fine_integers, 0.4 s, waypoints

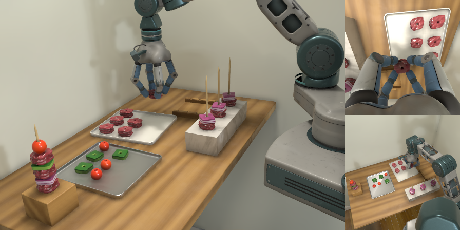R 588 127 115, 1 0 -100, 90 -44 1, 36, tips 0 -28 157, 29 0 158, 0 27 157, -29 0 158. Base. Camera -252 828 507, 68 -62 -40, -69 -72 -5
58757,12710,11453,26650,16624,147,3587,0,-2774,15718,2899,0,15772,0,2713,15683,-2888,0,15755,0,0,0

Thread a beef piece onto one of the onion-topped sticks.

51750,12181,17769,26555,16741,-40,2089,0,-2392,15579,2153,0,15525,0,2244,15492,-2139,0,15499,-22,0,-2
